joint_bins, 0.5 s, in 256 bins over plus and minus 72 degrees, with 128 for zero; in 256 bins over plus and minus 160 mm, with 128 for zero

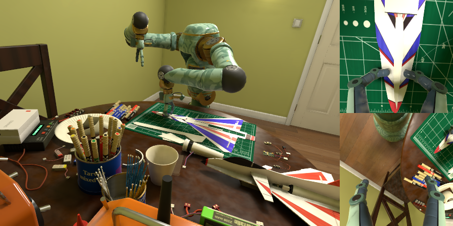R joints 97 15 -67 105 94 -112 0, 357 20 178, 0 0 -100, 0 100 0, 83, tips 0 -50 96, 0 49 97. L joints 66 72 -75 133 -106 94 105, 282 237 2, -12 12 -99, 72 70 0, 18, tips 0 15 84, 0 -14 85. Torso joints 242. Camera 600 950 358, -37 -84 -40, -92 37 8

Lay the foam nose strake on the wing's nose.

128 128 128 128 128 128 128 255 128 128 128 128 128 128 131 128 131 130 133 132 129 62 128 128 128 128 128 128 128
